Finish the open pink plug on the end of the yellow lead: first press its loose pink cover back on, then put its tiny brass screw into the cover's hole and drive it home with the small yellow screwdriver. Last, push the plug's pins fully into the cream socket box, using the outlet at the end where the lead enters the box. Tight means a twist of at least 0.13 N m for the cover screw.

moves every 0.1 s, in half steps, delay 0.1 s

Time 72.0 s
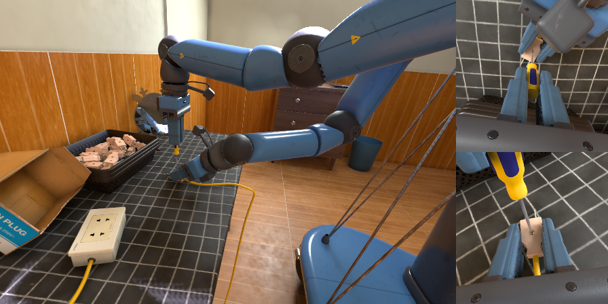C524 R467588396428557538546499589026e583544401 L467562396500600499471499404015e534501353

L500508500502622500500
L500508500502620500500
L500508500500620500500
L500508500500620500500
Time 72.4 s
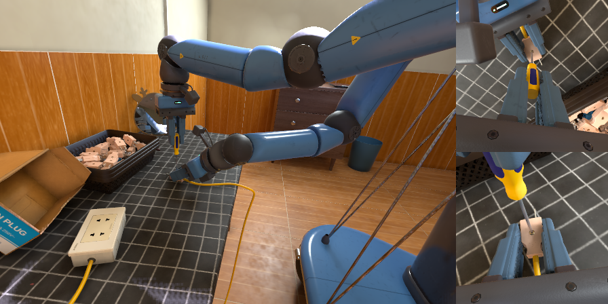C524 R467588396428557538546499589026e583544401 L467562396500600500407500463015e534501353

L500508500500622500500
L500508500502622500500
L500508500502620500500
L500508502500620500500
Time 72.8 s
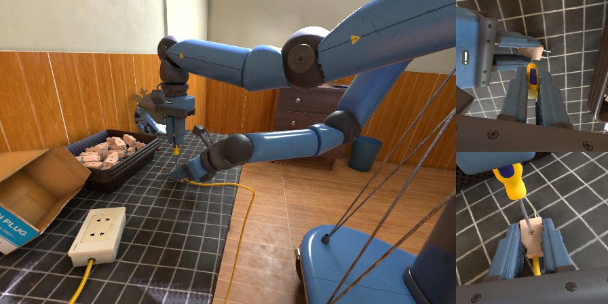C524 R467588396428557538546499589026e583544401 L467562396500600500413500550015e534501353

L500508502500622500500
L502508500500620500500
L502508500502620500500
L500508500500612500500
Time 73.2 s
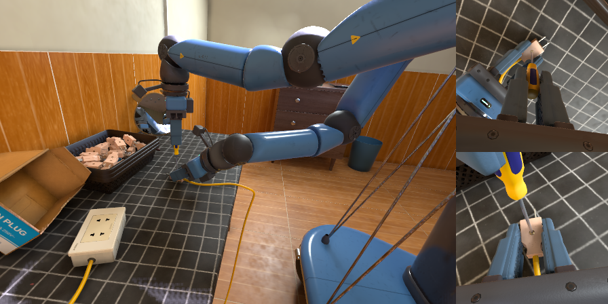C524 R467588396428557538546499589026e583544401 L467562396500600500485500599015e534501353

L500508500500570500500
L500508500500526500500
hold
hold
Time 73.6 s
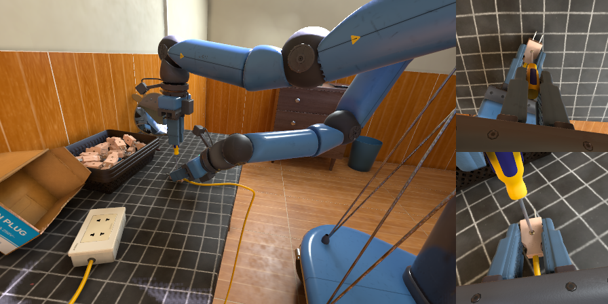C524 R467588396428557538546499589026e583544401 L467562396500600500527500596015e534501353

L502498500
L502490500500494500500
L500490500502452500500
L500494500502406500500
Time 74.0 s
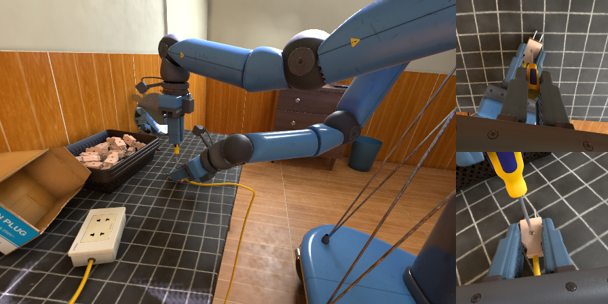C524 R467588396428557538546499589026e584544401 L467561396500600500520500598015e535502353

L500498498500386498500
L500498500500382498500
L500500500500382500500
L500500500500382500500
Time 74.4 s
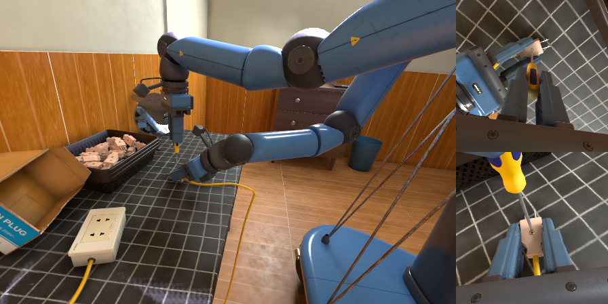C524 R467588396428557538546499589026e584544401 L467560396500600500439500579015e534502352

L500500500500382500500
L500500500500382500500
L500500500500382500500
L500500500500382500500
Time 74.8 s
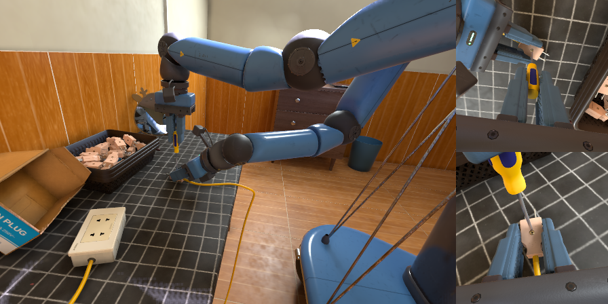C524 R467588396428557538546499589026e584544401 L467560396500600500400500502015e535502352

L500500500500382500500
L500500500502382500500
L500498500502382500500
L502500500500382498500
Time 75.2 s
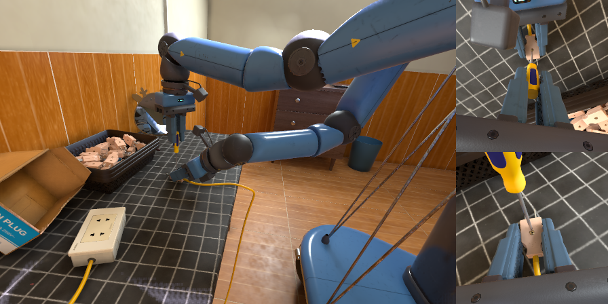C524 R467588396428557538546499589026e584544401 L467560396500600500436500423015e535502352

L500498500500382500500
L500500500500382500500
L500500500500382500500
L500498500500382500500
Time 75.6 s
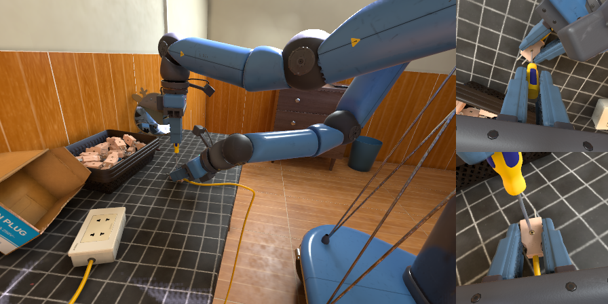C524 R467588396428557538546499589026e584544401 L468560396500600500521500402015e535502353

L500500500502382500500
L500500500502382500500
L500500500500382500500
L500502500500390500500
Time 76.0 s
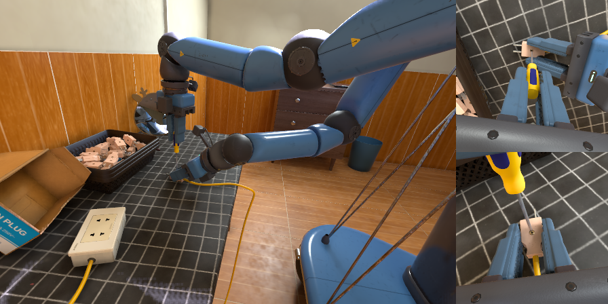C524 R467588396428557538546499589026e584544401 L467560396500600500589500455015e535502352

L500510502500432500500
L500516500500484500500
L500512500500546500500
L500510500500594500500
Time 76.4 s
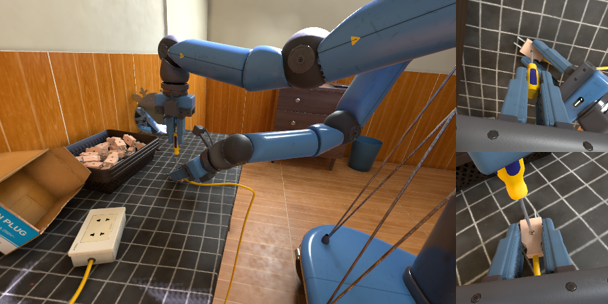C524 R467588396428557538546499589026e584544401 L467562396500600500599500488015e534501353

L500508500500616500500
L500508500500620500500
L500508500500620500500
L500508500500620500500
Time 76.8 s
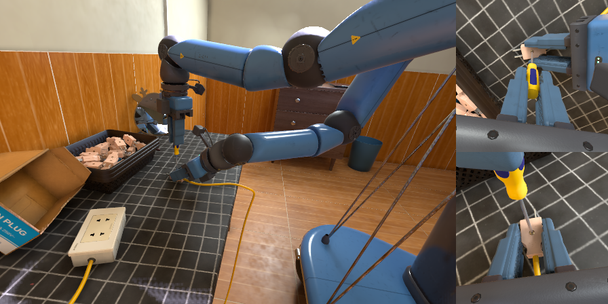C524 R467588396428557538546499589026e583544401 L467562396500600500557500418015e534501353

L500508500500622500500
L500508500500622500500
L500508500500620500500
L500508500500620500500
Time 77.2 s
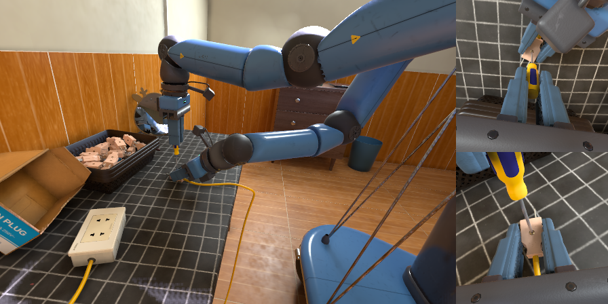C524 R467588396428557538546499589026e583544401 L467562396500600499461500408015e534501353

L500508500502620500500
L500508500502622500500
L500508500500622500500
L500508500500620502500
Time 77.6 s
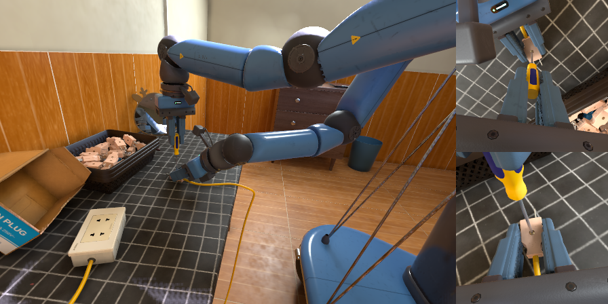C524 R467588396428557538546499589026e583544401 L467562396500600500407500463015e534501353

L500508500502620500500
L500508500500620500500
L500508502500620500500
L500508502500620500500
